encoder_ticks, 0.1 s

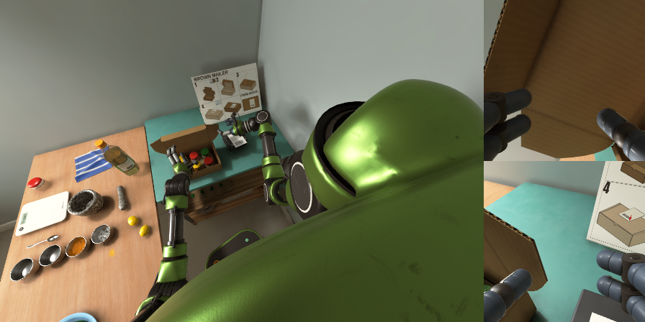R joints 30 12 89 70 -97 28, 642 -315 972, 83 30 -47, 34 -94 0, 51, tips 0 -35 146, 12 34 147, -12 33 146. L joints -30 0 101 -2 -50 28, 625 -42 986, 98 -21 -3, -10 -33 -94, 52, tips 0 35 146, 12 -34 147, -12 -34 147. Torso joints 665. Base. Camera 88 -40 1654, 41 -29 -87, -58 -81 0
2386,2186,3060,2845,945,2368,51,0,-35,146,12,34,147,-12,33,146,1706,2052,3192,2029,1484,2366,52,0,35,146,12,-34,147,-12,-34,147,665,0,0,2048

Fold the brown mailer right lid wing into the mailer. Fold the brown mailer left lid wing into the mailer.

2386,2186,3060,2845,945,2368,52,0,-35,145,12,34,147,-12,34,146,1785,2068,3210,2205,1395,2300,53,0,35,145,12,-34,147,-12,-34,147,665,0,0,2048
